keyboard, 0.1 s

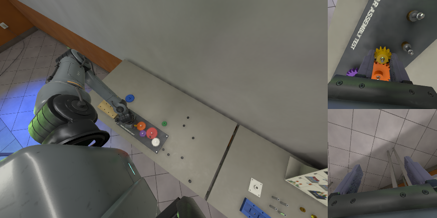R 145 833 -495, 0 100 0, -59 0 81, 94. L -241 874 204, 0 100 0, 18 0 98, 36. Base. Head 54 69. Camera 929, 0 93 36, 100 0 0

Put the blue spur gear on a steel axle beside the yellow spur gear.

L> a2 r9 w7
